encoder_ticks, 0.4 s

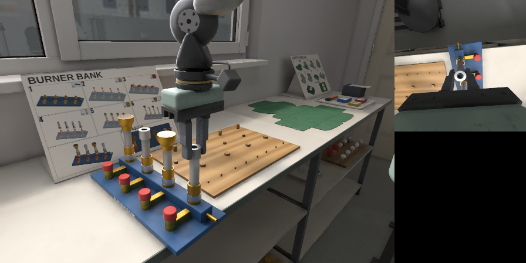R joints 18 35 -11 103 9 43 36, 504 -230 160, 0 0 -100, 94 34 0, 26. Torso joints 544. Base. Camera 655 156 358, -35 -86 -36, -93 37 1
2255,2450,1926,3219,2154,2534,2461,26,544,0,0,2048

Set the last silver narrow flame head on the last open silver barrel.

2257,2463,1929,3221,2158,2520,2459,1,544,0,0,2048
